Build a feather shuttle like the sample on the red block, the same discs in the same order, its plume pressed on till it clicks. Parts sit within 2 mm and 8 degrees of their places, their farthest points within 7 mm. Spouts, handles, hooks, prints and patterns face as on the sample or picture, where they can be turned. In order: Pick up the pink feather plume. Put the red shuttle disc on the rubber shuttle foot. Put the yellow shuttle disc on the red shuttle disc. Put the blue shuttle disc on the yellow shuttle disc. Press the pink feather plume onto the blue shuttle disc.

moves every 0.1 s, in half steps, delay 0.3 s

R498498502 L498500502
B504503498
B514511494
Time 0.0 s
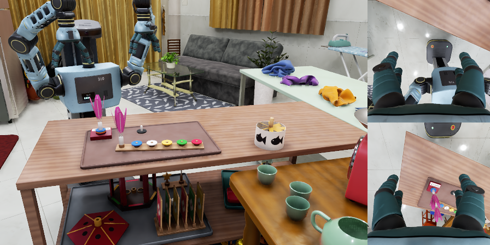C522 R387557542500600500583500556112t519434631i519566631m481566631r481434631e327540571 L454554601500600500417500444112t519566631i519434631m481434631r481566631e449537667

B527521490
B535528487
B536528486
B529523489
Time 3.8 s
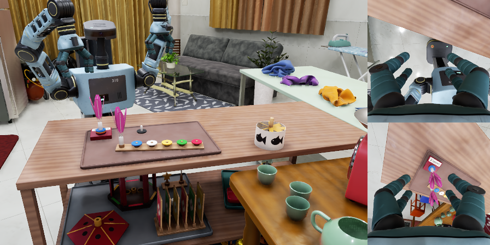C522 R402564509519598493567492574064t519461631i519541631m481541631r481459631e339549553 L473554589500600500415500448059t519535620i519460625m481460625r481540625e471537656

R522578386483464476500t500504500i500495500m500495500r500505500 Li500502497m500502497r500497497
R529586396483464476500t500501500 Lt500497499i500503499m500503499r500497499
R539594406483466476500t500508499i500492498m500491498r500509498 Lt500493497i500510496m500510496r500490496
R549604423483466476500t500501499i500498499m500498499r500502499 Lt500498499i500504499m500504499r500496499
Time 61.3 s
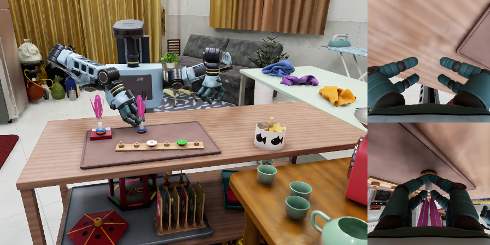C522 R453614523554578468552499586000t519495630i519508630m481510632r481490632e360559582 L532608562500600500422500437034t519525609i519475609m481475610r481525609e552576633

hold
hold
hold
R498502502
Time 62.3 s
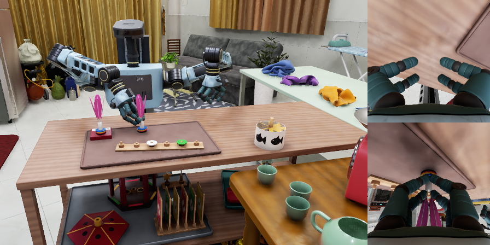C522 R453613523553579469552499586000t519495630i519508630m481510632r481490632e360559582 L532608563500600500422500437034t519525609i519475609m481475610r481525609e552576633

hold
hold
R496502500
hold
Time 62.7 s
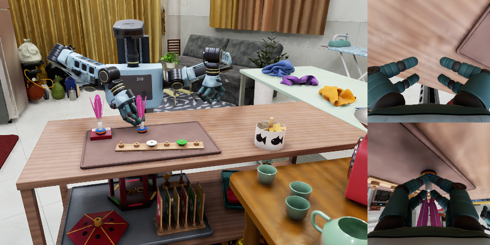C522 R453614524553578469552499586000t519495630i519508630m481510632r481490632e360559582 L532608563500600500422500437034t519525609i519475609m481475610r481525609e552576633

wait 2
Rt500499500i500500499m500495498r500505498
Rt500488501i500509500m500505499r500495499
Rt500478501i500519501m500515500r500485500
Rt500478501i500520501m500517500r500483500
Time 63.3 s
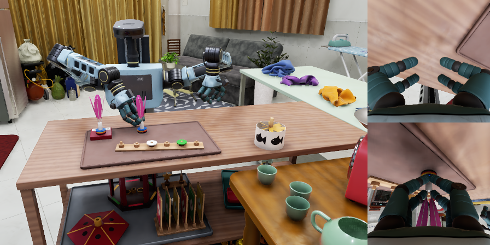C522 R453614523554578469552499586000t519495630i519509630m481510632r481490632e360559582 L532608563500600500422500437034t519525609i519475609m481475610r481525609e552575633

Rt500486500m500517500r500486500
Ri500506500m500508500
hold
Rt500500499
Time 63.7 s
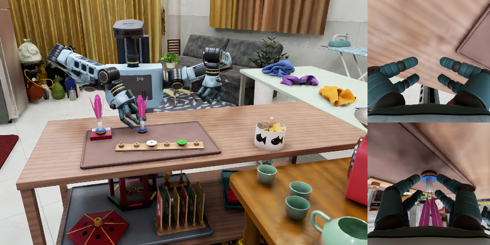C522 R453614523553579469552499586039t519472632i519527631m481526631r481475632e360559582 L532608562500600500422500437034t519525609i519475609m481475610r481525609e552576633

R493498505t500501500
R481496512i500499500m500499500
R465492523t500501500
R448486533
R433470541
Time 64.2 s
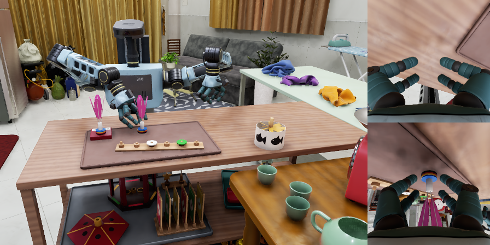C522 R452614524553579469552499586041t519471631i519529631m481529631r481472631e359559582 L532608562500600500422500437034t519525609i519475609m481475610r481525609e552576633

R425450546
R425432546
R435420542
R448424533
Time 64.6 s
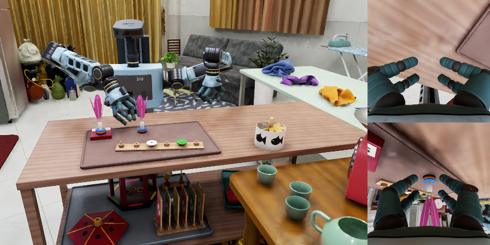C522 R443610529553578468552499585040t519472631i519528631m481528631r481472631e349557587 L532608563500600500422500437034t519525609i519475609m481475610r481525609e552576633

R465438525
R478460515
R489478507
hold
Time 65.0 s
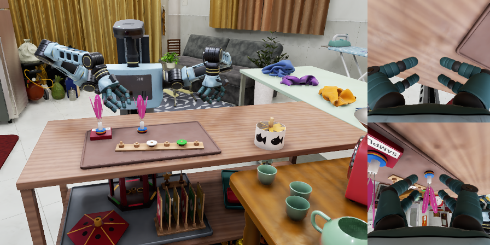C522 R434599535554578468552499585040t519472631i519528631m481528631r481472631e340556594 L532608563500600500422500437034t519525609i519475609m481475610r481525609e552576633

hold
hold
hold
hold
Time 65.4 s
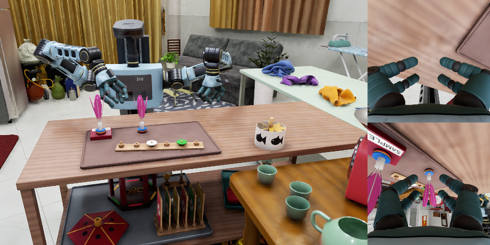C522 R433596536553579469552499586040t519472631i519528631m481528631r481472631e339555595 L532608562500600500422500437034t519525609i519475609m481475610r481525609e552576633

hold
R500498502
hold
hold
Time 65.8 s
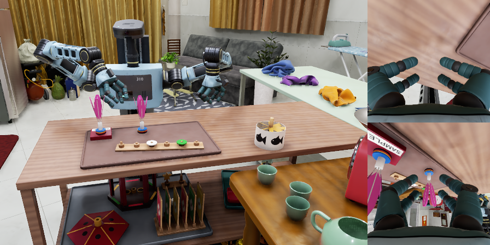C522 R433596536553579469552499586040t519472631i519528631m481528631r481472631e339555595 L532608563500600500422500437034t519525609i519475609m481475610r481525609e552576633

hold
hold
hold
hold
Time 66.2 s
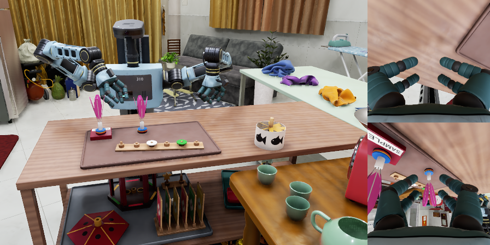C522 R433596536553579469552499586040t519472631i519528631m481528631r481472631e339555595 L532608563500600500422500437034t519525609i519475609m481475610r481525609e552576633

done
